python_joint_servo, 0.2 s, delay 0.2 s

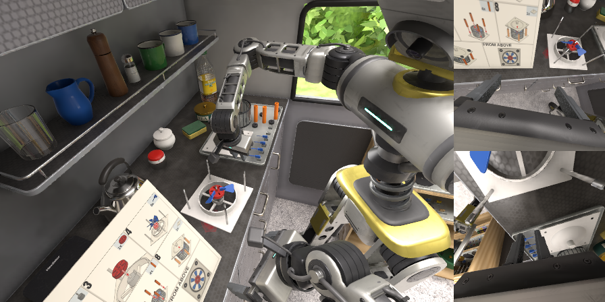R joints 88 54 -107 118 86 -96 14, 324 -272 945, -24 -29 -93, 78 -63 0, 22. L joints 80 62 -95 136 53 -49 37, 389 106 1002, 43 -47 -77, -74 -67 0, 110. Torso joints 475. Base. Camera 441 306 1491, -10 -74 -66, -98 20 -8
right.servo_j([1.543, 0.951, -1.863, 2.058, 1.499, -1.678, 0.236])
right.gripper.move(0.022)
left.servo_j([1.396, 1.076, -1.666, 2.366, 0.933, -0.860, 0.646])
left.gripper.move(0.110)
torso.move(0.475)
base.move(0.000, 0.000, 0.000)

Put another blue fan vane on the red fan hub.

right.servo_j([1.484, 1.126, -1.816, 1.996, 1.658, -1.640, 0.631])
left.servo_j([1.396, 1.076, -1.665, 2.367, 0.932, -0.861, 0.647])
